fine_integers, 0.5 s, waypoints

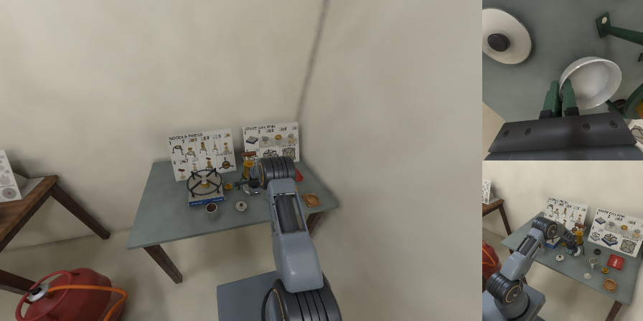R 611 -50 47, 17 -1 -99, 99 0 17, 7. Base. Camera 23 148 803, 75 -16 -64, -21 -98 0
61068,-5008,4675,21261,21244,1666,730,0,0,0

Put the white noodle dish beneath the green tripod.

62871,-4927,2355,21150,21137,1799,48,-25,0,-3
